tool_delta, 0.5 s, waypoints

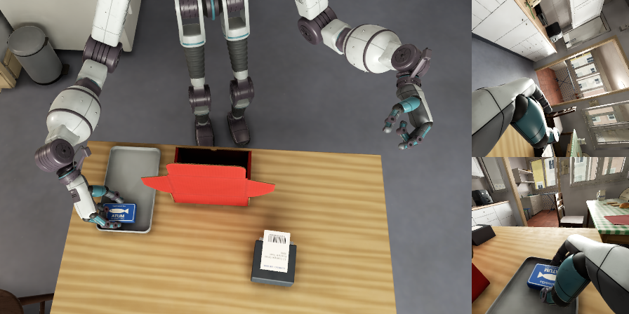R -362 1268 388, 62 79 -1, -1 -1 -100, 34, tips 22 22 153, 21 97 154, 9 55 88. L 435 1002 517, -71 -5 -70, -65 -32 68, 22, tips 21 -28 153, 23 -88 154, 9 -54 93. Camera 1295, 1 91 41, 100 -1 0

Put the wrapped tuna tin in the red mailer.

R553470465494502507485t501513498i501486498m500500493 L500501499500500500501t500500500i499500500m500500500
